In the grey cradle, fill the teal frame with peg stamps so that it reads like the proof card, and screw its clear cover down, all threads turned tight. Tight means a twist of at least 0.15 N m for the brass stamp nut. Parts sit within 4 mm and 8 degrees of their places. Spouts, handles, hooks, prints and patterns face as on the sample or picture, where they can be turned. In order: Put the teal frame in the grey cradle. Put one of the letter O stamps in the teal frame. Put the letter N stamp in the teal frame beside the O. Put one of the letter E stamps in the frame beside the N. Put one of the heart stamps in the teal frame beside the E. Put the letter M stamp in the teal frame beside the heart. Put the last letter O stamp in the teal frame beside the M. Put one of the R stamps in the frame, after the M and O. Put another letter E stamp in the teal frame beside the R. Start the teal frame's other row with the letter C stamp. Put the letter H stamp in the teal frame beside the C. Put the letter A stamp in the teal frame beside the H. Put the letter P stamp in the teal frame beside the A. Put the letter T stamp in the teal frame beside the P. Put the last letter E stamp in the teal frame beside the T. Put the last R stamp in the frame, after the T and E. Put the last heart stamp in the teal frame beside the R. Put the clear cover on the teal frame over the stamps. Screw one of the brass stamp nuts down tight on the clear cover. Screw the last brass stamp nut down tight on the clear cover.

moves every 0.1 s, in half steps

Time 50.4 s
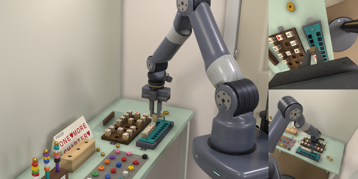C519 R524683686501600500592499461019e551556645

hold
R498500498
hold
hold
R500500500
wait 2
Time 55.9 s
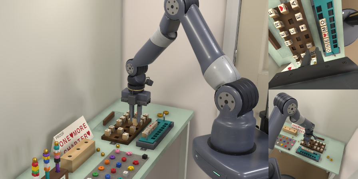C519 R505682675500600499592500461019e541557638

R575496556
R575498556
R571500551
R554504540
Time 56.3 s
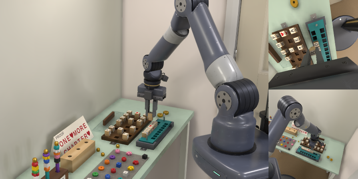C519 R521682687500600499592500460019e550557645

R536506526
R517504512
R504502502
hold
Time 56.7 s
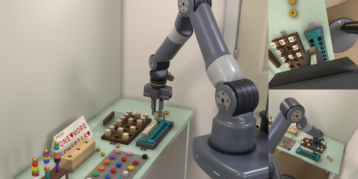C519 R526683690500600499592500460019e552557647

hold
R500516500
R500534500
R500534498
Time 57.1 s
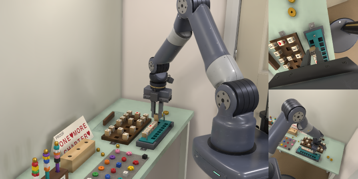C519 R526687691500600499592500461019e551560649

R500526498
R500522498
R500520498
R500512498
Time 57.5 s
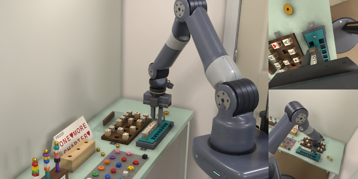C519 R526692690500600499592500460019e549563652

hold
hold
R500500498500500500510
R500500498500500500508
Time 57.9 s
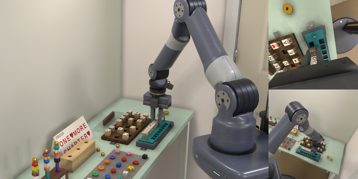C519 R526693690500600499592500460024e549563652

hold
hold
R502484500
R502460500
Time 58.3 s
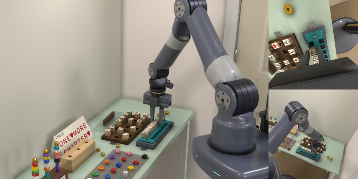C519 R526690691500600499592500460027e549562652

R491454507
R472468519
R457488530
R450502537
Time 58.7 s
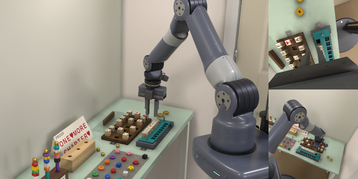C519 R519685696500600499592500460027e549561650

R452508535
R457516532
R470524521
R487534509
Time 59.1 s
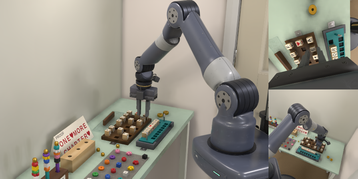C519 R511689702500600499592499460027e544569654

R498534500
R502524498
R502514498
hold
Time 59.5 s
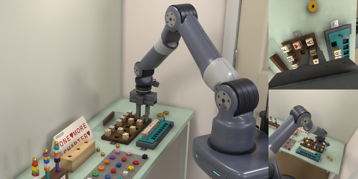C519 R511694702500600499592500460027e542572656

hold
hold
R500498498500500500473
hold
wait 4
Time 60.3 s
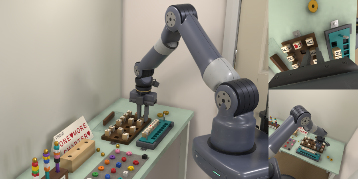C519 R511694702500600499592500460020e542572656

hold
hold
R500490498
R500476498
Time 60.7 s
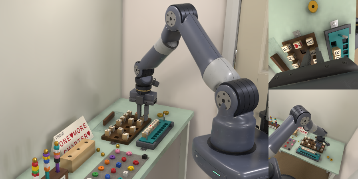C519 R511693702500600499592500460019e542572656

R504460498
R510448497
R521450492
R538466486
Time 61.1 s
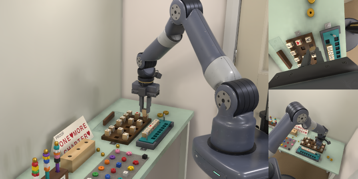C519 R515683701500600499592500460019e546565652

R550482481
R557492478
R552500479
R542506484
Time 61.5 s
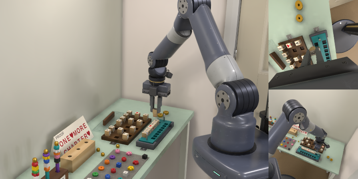C519 R526682696500600499592500460019e552559650

R525508490
R511502495
hold
hold
hold
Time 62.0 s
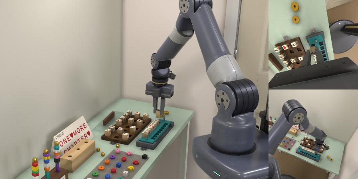C519 R528683696500600499592500460019e553559650

R500518498
R500534498
R500534498
R500524500
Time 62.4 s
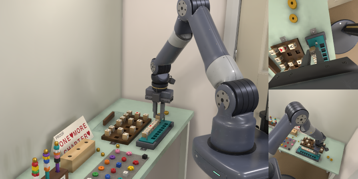C519 R528689696500600499592500460019e552562653

R500522498
R500520498
R500512498
hold
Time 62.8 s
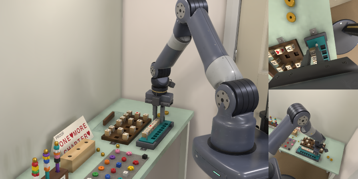C519 R528692695500600499592500460019e551564655

hold
R500500498500500500510
R500500498500500500508
hold
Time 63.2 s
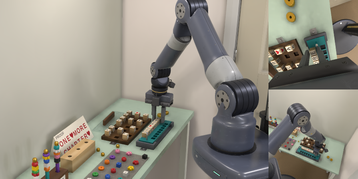C519 R528693695500600499592500460027e551564655

hold
R500484500
R500460500
R482454500
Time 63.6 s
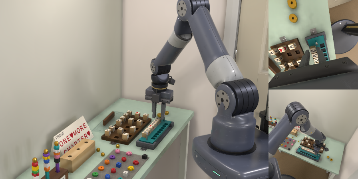C519 R528687696500600499592500460027e552562653

R445470503
R415490503
R399500504
R401508504
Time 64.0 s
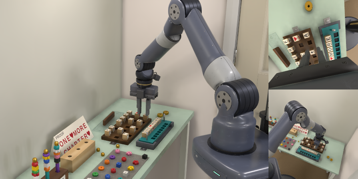C519 R509685697500600499592499460027e544565651

R413516503502500500500
R440526500
R476534500
R496534500
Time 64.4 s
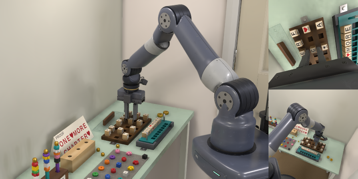C519 R498692698501600500592499460027e536572652

R502524498
R502512498
R502504500
hold
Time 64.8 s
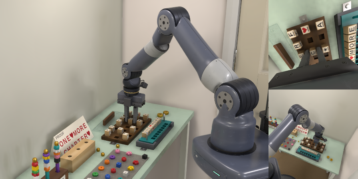C519 R498694698500600500592500460027e535575653

hold
hold
R500498498500500500473
hold
hold
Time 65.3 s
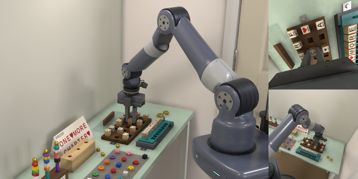C519 R498694698500600500592500460019e535575653

hold
R502490498
R502476498
R502460496
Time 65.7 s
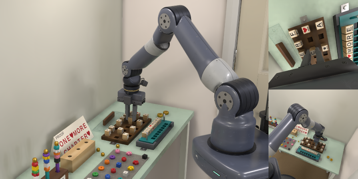C519 R499691698500600500592500460019e536573652

R505448492
R515452475
R529468451
R539482432
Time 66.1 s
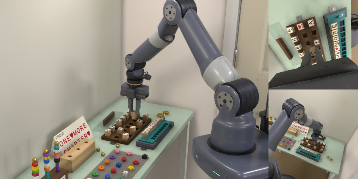C519 R503683690500600500592500460019e540564647

R544490424
R546494418
R546498418
R548500418
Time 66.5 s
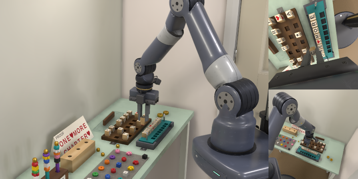C519 R513682672500600500592500460019e544555638

R548502418
R541504430
R534506443
R520506464
